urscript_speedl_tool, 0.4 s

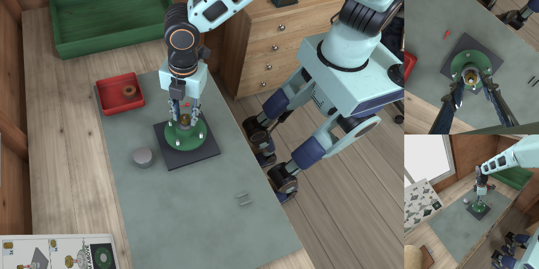R -30 599 429, 0 100 0, 95 0 -32, 38. Base. Camera 748, 2 85 52, 100 -3 0

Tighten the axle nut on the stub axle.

speedl(in_tool([0.001, -0.001, -0.001, -0.01, 0.00, -2.16]), a=5)
rq_move(184)
set_base([0.000, 0.000, 0.000])
